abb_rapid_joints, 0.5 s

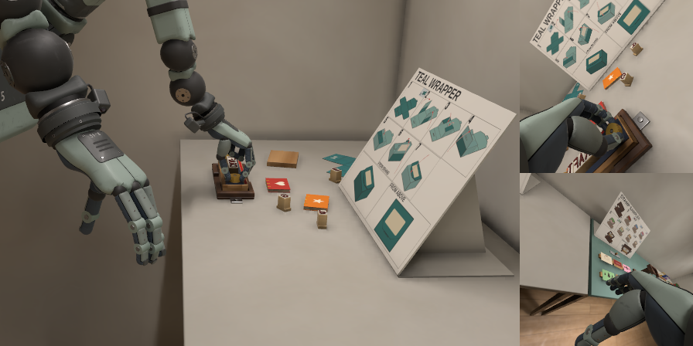R joints 149 65 40 115 69 10 -27, 483 -380 175, 0 0 -100, 94 -34 0, 81, tips 13 -10 103, 18 89 104, 3 90 105, -11 90 102. L joints 137 1 3 128 18 24 25, 466 245 44, 0 0 -100, -93 -37 0, 14, tips 18 -26 104, 21 -53 106, 4 -52 105, -9 -37 46. Torso joints 673. Base. Camera 738 -972 461, -17 93 -31, 98 19 4
T_ROB_R: MoveAbsJ [149.3,64.5,40.1,114.8,69.0,10.3,-27.5], vmax, fine, tool0;
T_ROB_R: g_MoveTo 80.6;
T_ROB_R: Set_thumb [12.5,-10.3,103.3];
T_ROB_R: Set_index [17.8,89.0,104.3];
T_ROB_R: Set_middle [3.3,89.6,105.3];
T_ROB_R: Set_ring [-10.6,89.9,102.2];
T_ROB_L: MoveAbsJ [137.5,0.9,3.3,127.8,17.9,24.3,24.6], vmax, fine, tool0;
T_ROB_L: g_MoveTo 14.2;
T_ROB_L: Set_thumb [17.6,-25.7,104.1];
T_ROB_L: Set_index [21.0,-52.7,105.5];
T_ROB_L: Set_middle [4.3,-52.3,105.0];
T_ROB_L: Set_ring [-8.6,-36.5,46.4];
Set_torso [673.1];
Set_base [0.0,0.0,0.0];

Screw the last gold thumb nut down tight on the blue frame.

T_ROB_L: MoveAbsJ [137.5,1.1,3.2,127.8,17.6,24.3,24.0], vmax, fine, tool0;
T_ROB_L: g_MoveTo 21.5;
T_ROB_L: Set_thumb [17.6,-21.1,104.4];
T_ROB_L: Set_index [21.3,-56.8,105.7];
T_ROB_L: Set_middle [4.1,-56.8,105.3];
T_ROB_L: Set_ring [-8.5,-36.2,46.8];
